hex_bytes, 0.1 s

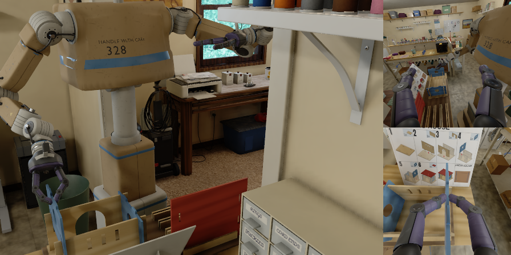R -383 544 893, 36 59 -72, -88 -2 -47, 0, tips 0 -7 145, 0 8 146. L 51 176 1266, -90 13 -41, -41 5 91, 126, tips 0 75 146, 0 -74 147. Base. Camera 777, 0 35 94, 100 0 0

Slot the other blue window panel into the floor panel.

7D17F7821800800800FFF800800800800800800800800800800800800000800800800800800800800800800
